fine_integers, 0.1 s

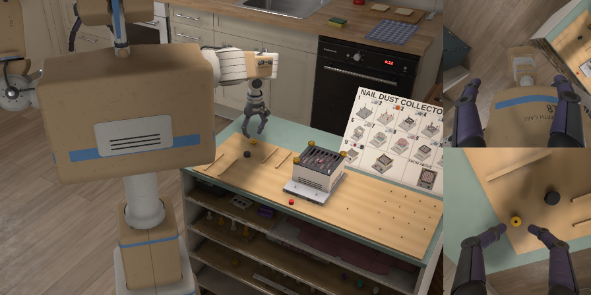R 417 -474 64, -1 1 -100, -36 93 1, 37, tips 0 -27 146, 0 27 147. L 275 72 559, 0 0 -100, 0 -100 0, 126, tips 0 75 146, 0 -74 147. Base. Camera -1206 6 1148, 81 -17 -56, -22 -97 -2
41735,-47449,6429,5688,-30807,-160,3695,0,-2669,14580,0,2686,14669,27548,7236,55855,-31393,1,36,12610,0,7457,14601,0,-7404,14655,0,0,0

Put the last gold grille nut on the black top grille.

41864,-47461,6034,5843,-30818,-89,3655,0,-2683,14581,0,2723,14625,27522,7186,55862,-31397,0,50,12610,0,7457,14601,0,-7404,14655,5,5,2
